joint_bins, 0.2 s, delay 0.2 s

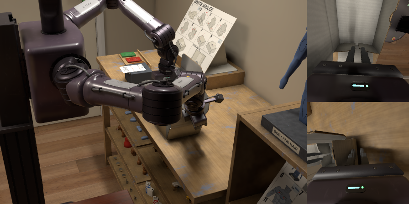R joints 107 61 -117 115 -44 3 149, 509 -154 81, 32 43 -85, 0 -89 -45, 15. L joints 116 19 -125 96 -63 25 74, 484 90 74, -6 0 -100, -100 0 6, 18. Torso joints 611. Base. Camera -90 -1219 829, 33 82 -48, 93 -37 1

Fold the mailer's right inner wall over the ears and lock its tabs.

128 105 133 133 118 103 149 144 128 128 128 128 128 128 128 45 128 128 128 128
